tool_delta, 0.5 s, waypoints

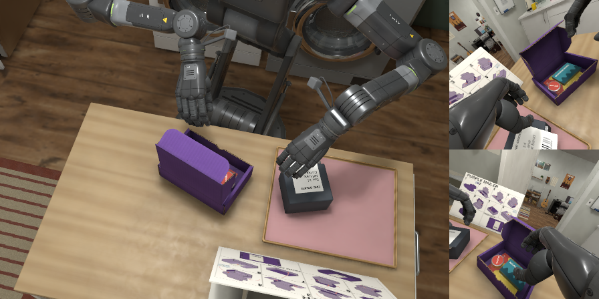R 3 962 632, 29 90 -34, -22 -28 -94, 44, tips 15 18 124, 21 76 125, 4 77 126, -13 77 122, -27 79 109. L 211 997 527, -18 98 7, 73 9 67, 30, tips 15 -24 124, 21 -69 125, 4 -69 125, -12 -70 121, -27 -72 109. Base. Camera 1988, 4 87 48, 100 -5 0

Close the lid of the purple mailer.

R511583457518482533500t500500500i500500500m500500500r500500500l500500500 L500501500500499501500t500500500i500501500m500500500r500499500l500500500 B500500500
